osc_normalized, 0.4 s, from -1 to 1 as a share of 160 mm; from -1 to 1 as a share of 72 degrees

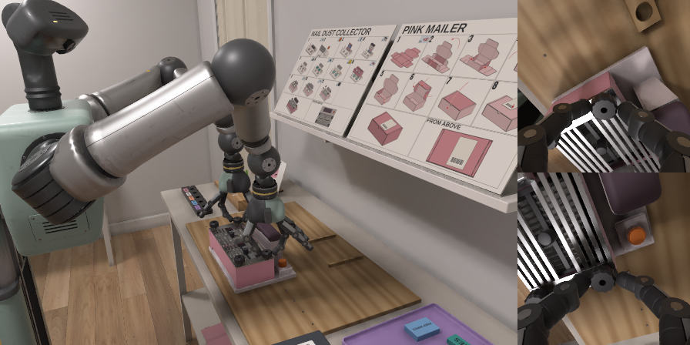R 485 -121 108, 0 1 -100, 96 -29 0, 25, tips 0 -23 145, 23 102 129, 0 20 147, -23 102 129. L 484 96 108, 1 0 -100, 81 -58 0, 25, tips 0 23 145, 23 -103 129, 0 -20 147, -23 -102 129. Base. Camera 145 -936 614, 35 88 -32, 92 -39 -4

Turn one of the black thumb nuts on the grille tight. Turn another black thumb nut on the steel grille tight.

[-0.001, -0.001, 0.001, 0.000, 0.001, -0.038, 0.90, 0.000, 0.080, -0.029, 0.000, -0.017, 0.010, 0.000, -0.129, -0.053, 0.000, -0.019, 0.013, -0.001, 0.000, 0.002, 0.000, 0.002, -0.041, 0.89, 0.000, -0.035, -0.012, 0.000, 0.006, 0.004, 0.000, 0.067, -0.022, 0.000, 0.000, 0.000, 0.000, 0.000, 0.000]
